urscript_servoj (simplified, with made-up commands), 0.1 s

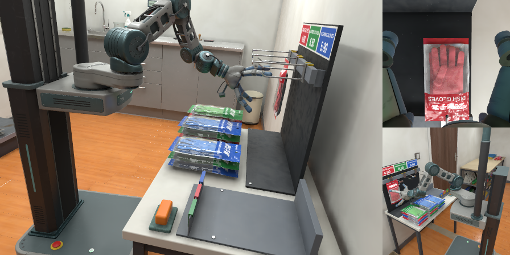R joints 22 -78 50 106 60 -15 12, 711 172 217, 94 -10 -34, 31 68 66, 160, tips 0 -111 145, 112 0 145, 0 112 145, -112 0 145. Torso joints 572. Base. Camera 525 -979 489, -8 92 -38, 99 11 7
servoj([0.3839, -1.3623, 0.8707, 1.8539, 1.0439, -0.2659, 0.2060])
rq_move(0)
set_thumb([0.000, -0.111, 0.145])
set_index([0.112, 0.000, 0.145])
set_middle([0.000, 0.112, 0.145])
set_ring([-0.112, 0.000, 0.145])
set_torso([0.572])
set_base([0.000, 0.000, 0.0000])

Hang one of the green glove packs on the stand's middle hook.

servoj([0.3871, -1.3775, 0.7063, 1.9420, 0.8950, -0.1150, 0.1230])
set_thumb([0.000, -0.112, 0.145])
set_base([0.000, 0.000, -0.0002])
